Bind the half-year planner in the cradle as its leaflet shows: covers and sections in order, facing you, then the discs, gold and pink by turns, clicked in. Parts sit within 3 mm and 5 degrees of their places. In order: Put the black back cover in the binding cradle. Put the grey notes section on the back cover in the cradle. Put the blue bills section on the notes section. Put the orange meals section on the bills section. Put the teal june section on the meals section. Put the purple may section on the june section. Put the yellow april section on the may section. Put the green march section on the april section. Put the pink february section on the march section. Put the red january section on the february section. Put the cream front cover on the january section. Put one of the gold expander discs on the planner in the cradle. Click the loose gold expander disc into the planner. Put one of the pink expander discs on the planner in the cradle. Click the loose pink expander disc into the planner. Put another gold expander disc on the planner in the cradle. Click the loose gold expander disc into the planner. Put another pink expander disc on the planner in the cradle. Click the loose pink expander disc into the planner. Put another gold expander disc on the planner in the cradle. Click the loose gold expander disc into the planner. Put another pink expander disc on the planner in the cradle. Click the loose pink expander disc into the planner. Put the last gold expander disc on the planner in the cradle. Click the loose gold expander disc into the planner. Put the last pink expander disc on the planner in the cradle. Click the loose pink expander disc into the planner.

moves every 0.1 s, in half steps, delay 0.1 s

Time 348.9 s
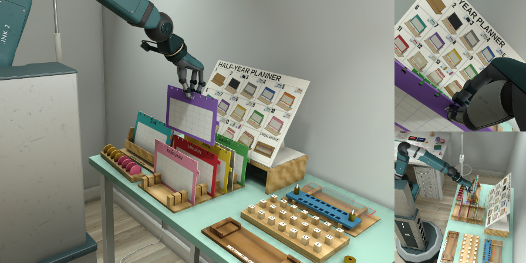C520 R496574529505600505578493562000t515542624i521552626m506554625e411487456

B542500501
B551500501
B558500501
B563500501
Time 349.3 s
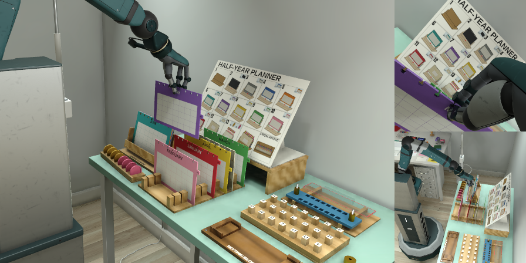C520 R483574544505600505578493562000t515542624i521552626m506554625e400487469

B565500501
B564500501
B560500501
B554500501
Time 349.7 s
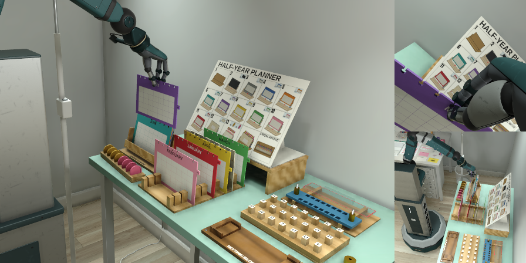C520 R465574566505600504578493562000t515542624i521552626m506554625e382487490

B546500500
B536500500
B524500500
B511500500
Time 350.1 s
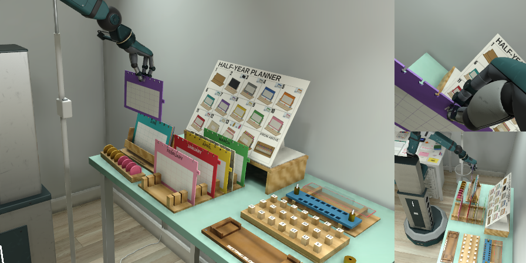C520 R453574580505600504578493562000t515542624i521552626m506554625e369487505

hold
hold
hold
hold
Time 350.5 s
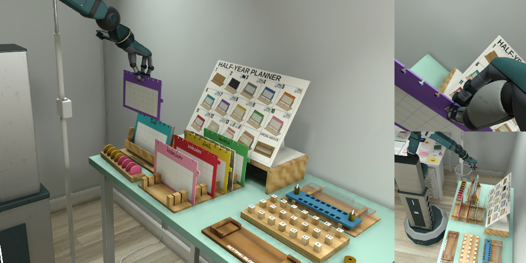C520 R453574581505600505578493562000t515542624i521552626m506554625e367487507

R518500492504506498500
R536506484510510495500
R536532484510510495500
R525562487507508495500
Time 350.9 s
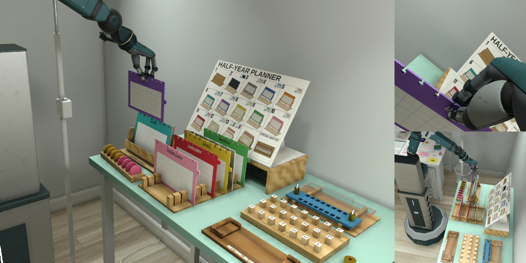C520 R456574579507599507580490559000t515542624i522552626m506554625e368487507

R514580491
R501586493501502498500
R494588495
R491586495t508536479m499487493
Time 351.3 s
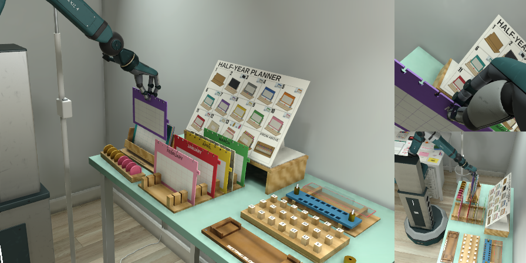C520 R460590578509599510582487555000t515542624i522552626m506554625e375490511

R490566496
R491544498
R496520499500500500500m503489494
hold
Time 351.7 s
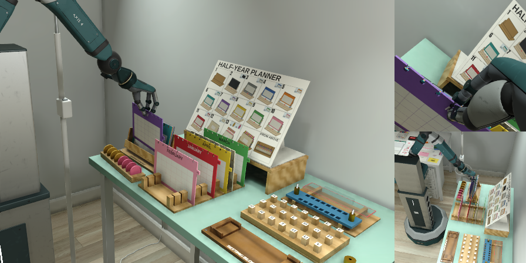C520 R458605577509599510582487556000t515542624i521552626m502553624e381494516

hold
hold
R495514503498496496500m499488494
R491526508498492493500
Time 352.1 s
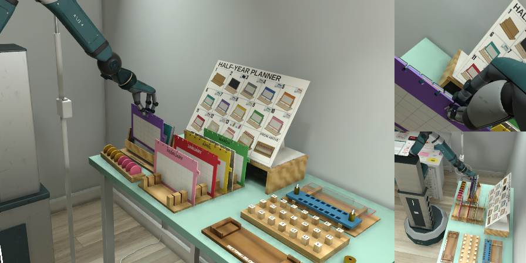C520 R458605577510599510582486556000t516542624i522552626m506554625e381494516

R490528505
R493524502
R500518503
R505516507
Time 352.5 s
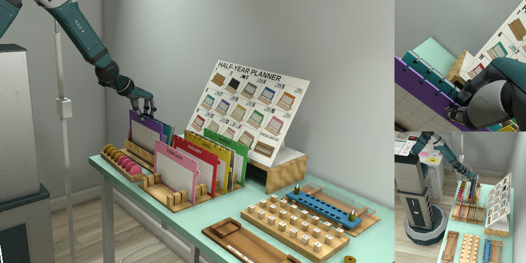C520 R456611578512599510580485559000t515542624i521552626m504554625e384496518

R508512509500498500500
R509508508
R505504504500500500500
hold
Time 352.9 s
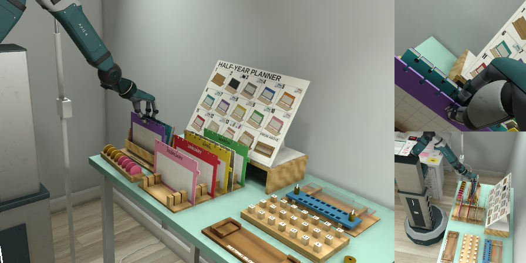C520 R458613579512599510579485559000t515542624i521552626m504554625e386498520

R499502502
hold
Rt506528486i498480490m501490495
R500500500t502510496i499493497m500497498
Rt500499500i500501500m500501500
Rt500497500i501503500m500503500
R498498499t500495500i500504500m500505500
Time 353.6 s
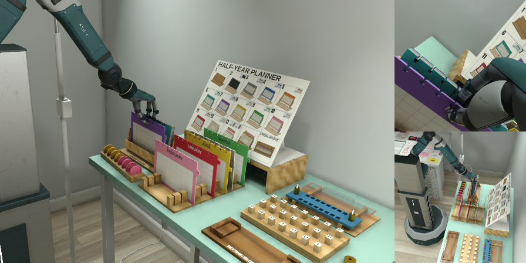C520 R458613579512599510579485559000t514540624i521554626m504556625e386498520

Rt501492500i500509499m500508500
R502494501i500507499m500505500
R503488503t501496500i500504499m500501500
R505480504t500499500
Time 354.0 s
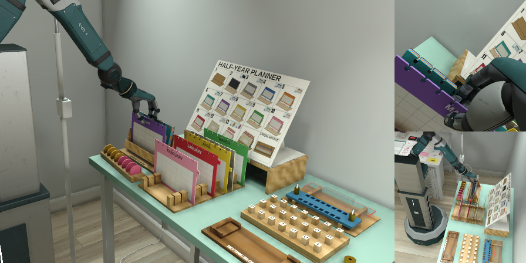C520 R458612579512599510579485559014t515533624i521561625m504562625e386498520

R505470504i500499500
R506462508t500503500i500497500m500497500
R512464529501496496500t501507498i500497499m500498499
R519474548504492493500t500502500i500498500m500498500
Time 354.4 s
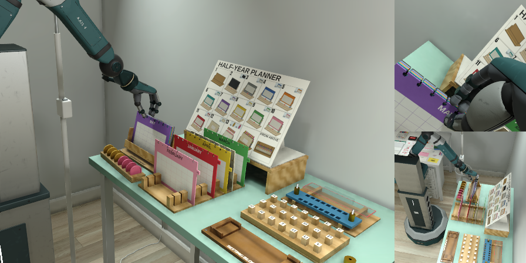C520 R459606581512599510579484559011t515534624i521560625m504560625e383496518

R512488537t501508498i499495499m500497499
R502496515501498498500t499498501i500500501m500500501
Rt500506498i500497499m500498499
Rt499496502i500502501m500501501
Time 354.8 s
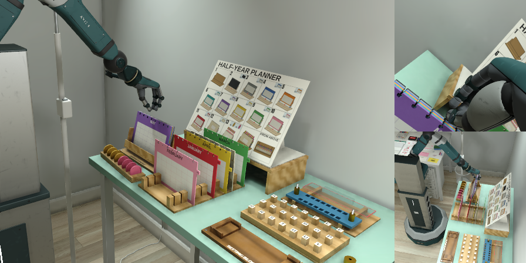C520 R462603587515598512577481562004t516538623i521557625m504558625e384497520

Rt500497501
Ri500502501 B494500500
B483500500
B469500500
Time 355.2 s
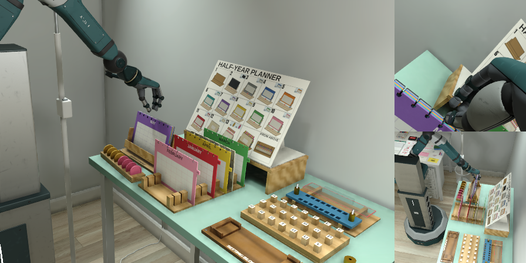C520 R462603587515598512576481562008t515536624i521558625m504558626e384497520

B458500500
B449500500
B442500500
B437500500
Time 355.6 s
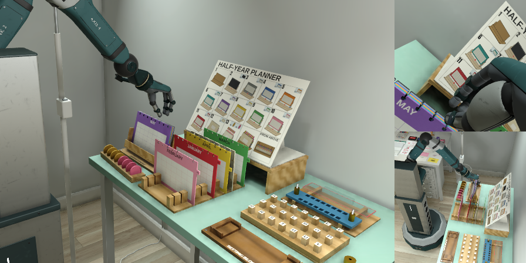C520 R473603574515598512577481562008t515535624i521558625m504558626e395497507

B435500501
B436500501
B439500500
B445500500
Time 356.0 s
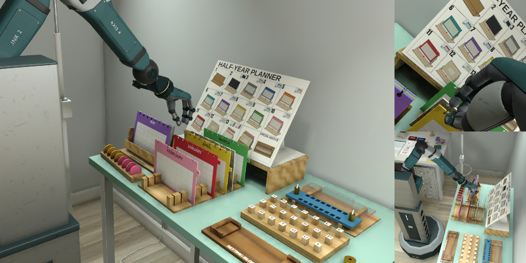C520 R492603551515598512576481562008t515535624i521558625m504558626e413497486

B453500500
R499500502 B463500500
B475500500
B488500500
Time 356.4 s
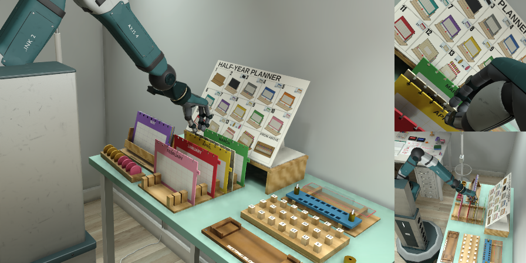C520 R505603536515598512576481562008t515535624i521558625m504558626e426497470

hold
hold
hold
hold
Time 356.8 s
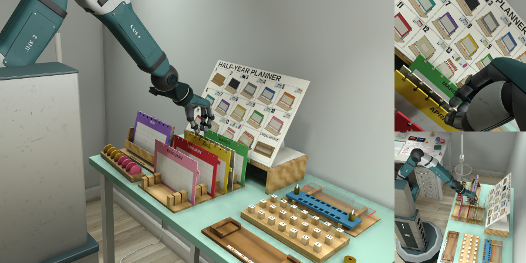C520 R505603535515598512576481562008t515535624i521558625m504558626e428497468

R515514510
R527528521
R530540521
R522544514
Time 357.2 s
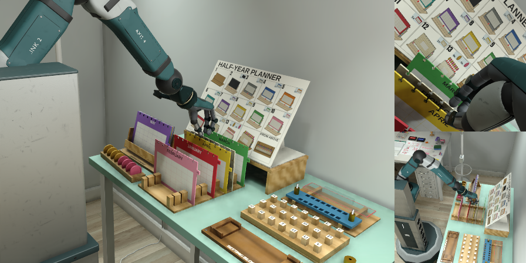C520 R509607538515598512577481562008t515535624i521558625m504558626e431499470

R507538504
R498528499
R495520496
R497514497
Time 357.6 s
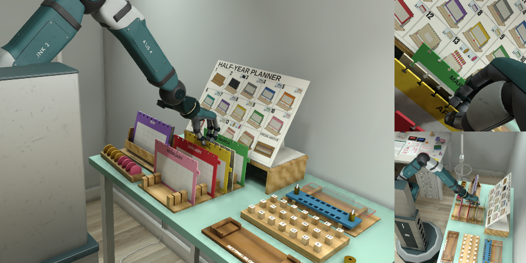C520 R511614539515598512577481562008t515535624i521558625m504558626e436504474

R498508499
R500506500
hold
hold
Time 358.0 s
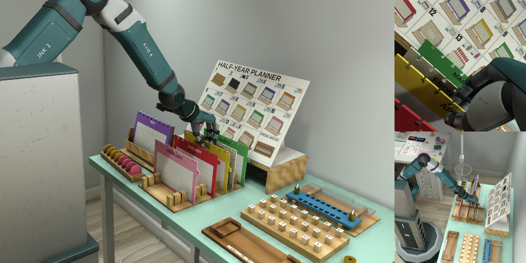C520 R511616539515598512577481561008t515535624i521558625m504558626e436505475

Rt500505500i500495500m500495500
hold
Rt500505500i500494500m500494500
Ri500495500m500495500
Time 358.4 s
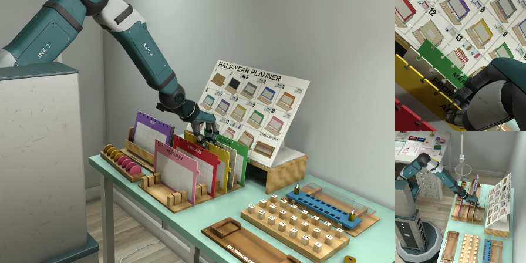C520 R511616539515598512577481561001t515539624i521555626m504555626e436505475

Rt501513495i499491496m500495497
Rt503527487i498483491m501491494
R500498500t505537479i498477486m501488492
R500486500t505535480
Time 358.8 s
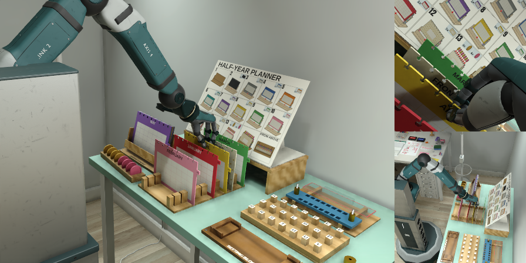C520 R511616539515598512577481562000t515541624i521552625m504553625e436505475

R500472500499500502500t505534481i498476487m501487493
R502448501492500512500
R503426503486500519500
R503404500488500514500
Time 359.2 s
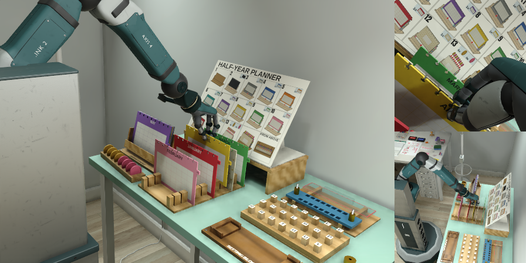C520 R511608539510599508578488562000t515541624i521552625m503553625e434503473

R501394498
R500396500
R498404499
R492414493
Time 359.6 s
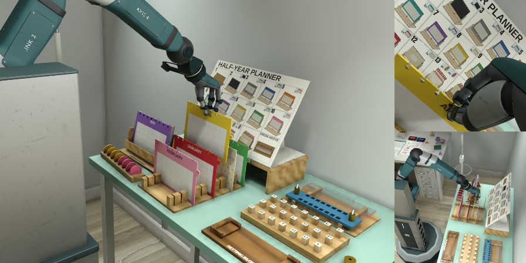C520 R511587539506600504578493562000t515541624i521552625m503553625e427496467

R483422485
R462450467
R443480453
R443496453
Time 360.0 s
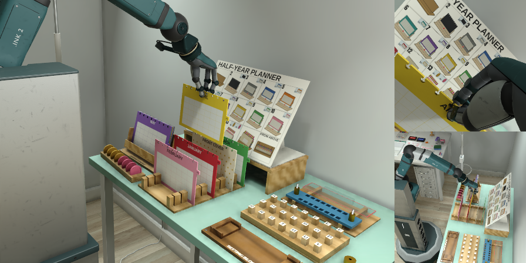C520 R505573534506600504578493562000t515541624i521552625m503553625e419490461

R455498463
R476500479
hold
hold
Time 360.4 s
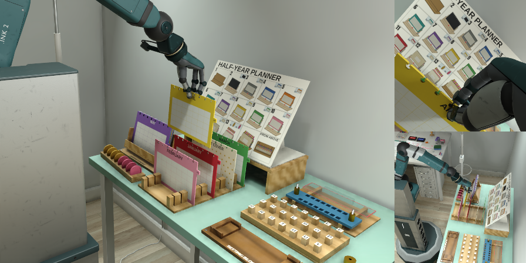C520 R497573527506600504578492562000t515541624i521552625m503553625e411486454

hold
B503500500
B512500500
B526500500
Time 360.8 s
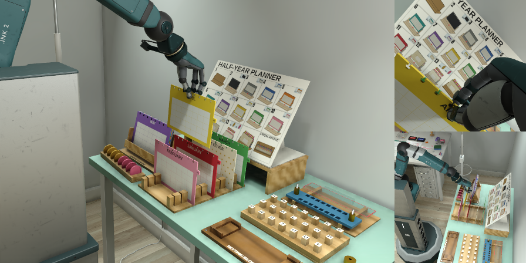C520 R497573527506600504578493562000t515541624i521552625m503553625e410486454

R496500505500502500500 B540500500
B550500500
B557500501
B561500501
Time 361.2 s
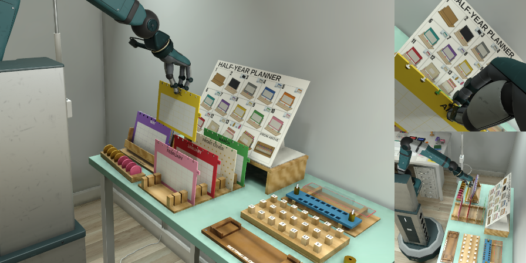C520 R485573542505600505578493562000t515541624i521552625m503553625e401486466

B563500500
B560500500
B554500500
B544500500
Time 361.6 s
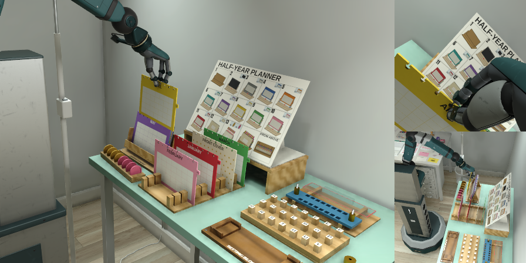C520 R468573562506600504578493562000t515541624i521552625m503553625e384486486

R503500497500500500500 B533500500
B519500501
hold
hold
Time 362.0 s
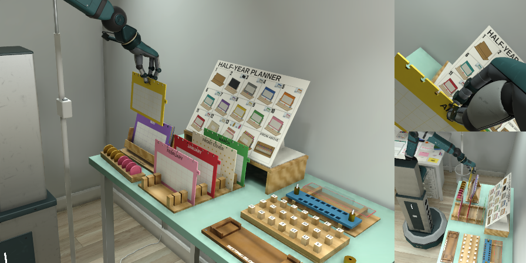C520 R460573571506600504578493562000t515541624i521552625m503553625e374486497

hold
hold
R496524510503498497500
R498550514505498494500
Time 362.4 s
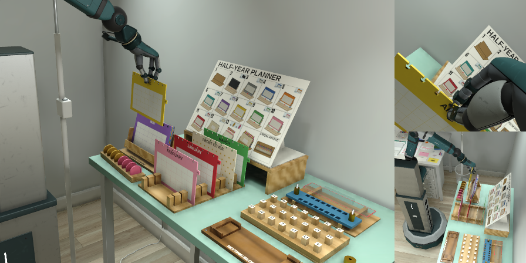C520 R460574571506600505578492562000t515541624i521552625m503553625e374486497

R496572523508496491500
R492588527508496491500
R488596519507496492500
R486594509
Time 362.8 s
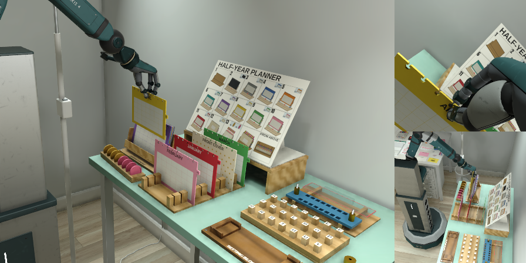C520 R459590576511599510576485564000t515541624i521552625m503553625e379489502

R489574504
R492548501501500498500
R496524499
R498508499
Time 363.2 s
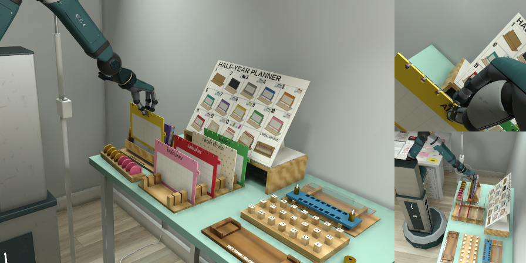C520 R457604576512599511575483564000t515541624i521552625m503553625e386493509

R500500500500500500500t504534481
hold
R500500500
R497510503
R495522503500498500500
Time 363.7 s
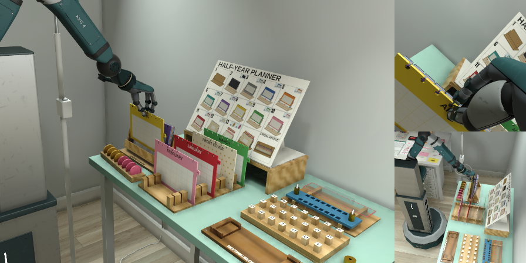C520 R457605576513599512575483564000t515541624i521552625m503553625e386494509

R495524503
R494522500
R499518502
R505516507
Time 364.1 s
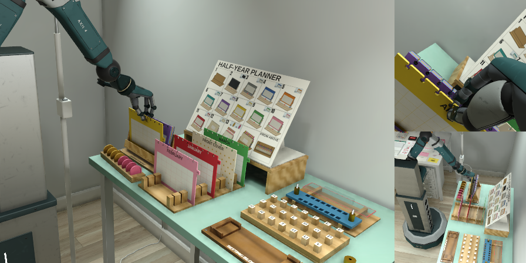C520 R456609577512599512574483565000t515541624i521552625m503553625e388495511

R508512509
R509508508
R506502505
hold
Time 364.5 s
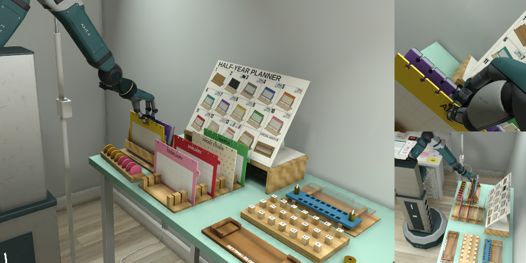C520 R458612578512599512574483565000t515541624i521552625m503553625e390497513

hold
hold
Rt501518492i499487494m501493496
Rt499500500i500499500m500499500
Rt500498500i500502500m500502500
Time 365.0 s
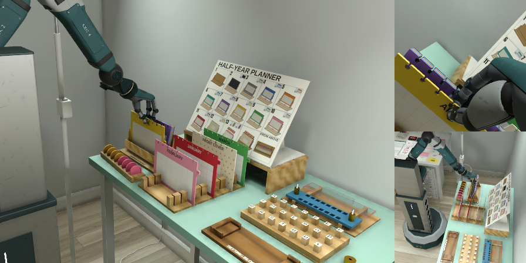C520 R458612579512599512574483565000t515541624i521553625m503553625e391497514

Rt500496500i500504500m500504500
R500498500t500495500i500507500m500508500
R500494500t500494500i500507500m501507500
R502486501t500496500i500504500m501504500
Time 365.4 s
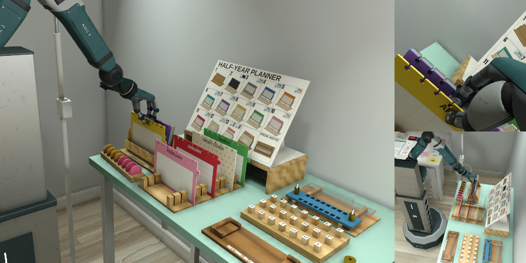C520 R458612579512599512574483565008t515536624i521558625m503559625e390497514

R505478504
R506470505
R510462506
R534464516497502503500t501506499i500496499m500498499
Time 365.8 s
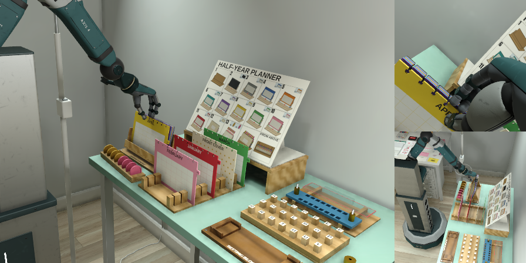C520 R459607580512599512574483565013t515533624i521561625m504561625e389496512

R561470527495504506500t500502501i500498500m500497500
R586486538493504508500t501508498i500495498m500497499
R596500542493504508500t500498500i500501500m500501500
R586506538493504508500t500498500i500501500m500500501
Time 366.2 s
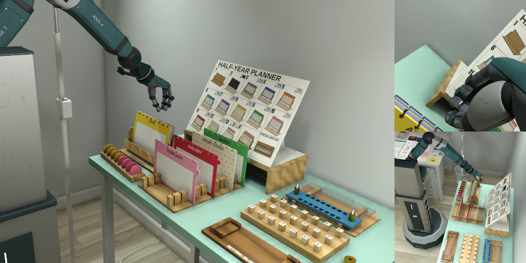C520 R473602586508599507576489563004t515538623i521557624m504558625e393499514

R567506530496502505500m500500501
R538504515i500500501
R513500503500500500500
hold
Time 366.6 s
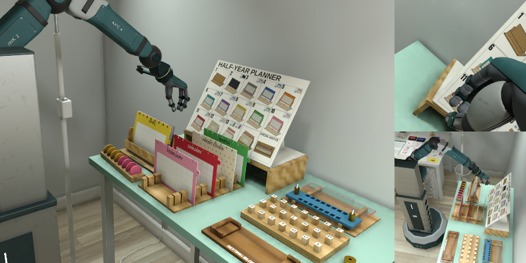C520 R485603591505600504578494563009t515535624i521559625m504559626e402508520

hold
hold
B493500500
R498500499 B480500500
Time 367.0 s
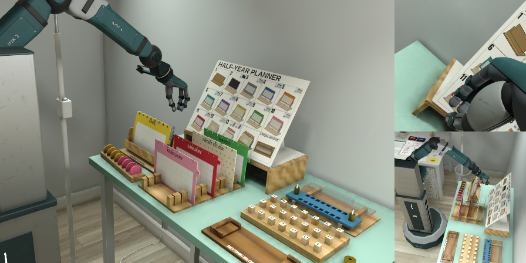C520 R485603591505600504578494563009t515535624i521558625m504559626e402508520

B466500500
B455500500
B446500500
B440500500
